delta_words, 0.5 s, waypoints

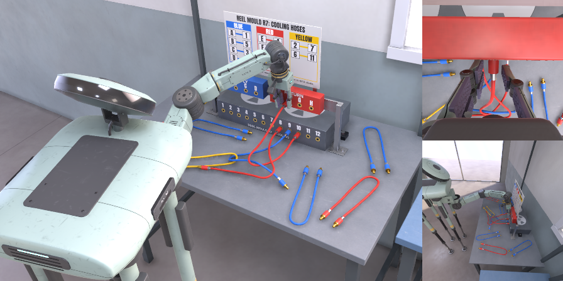R 178 1006 1544, 12 98 17, 81 0 -58, 31. Base. Camera 1210, -7 60 80, 99 11 0

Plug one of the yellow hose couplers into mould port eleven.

R left 23 up 28 near 3 ccw 7 close 1 B500500500
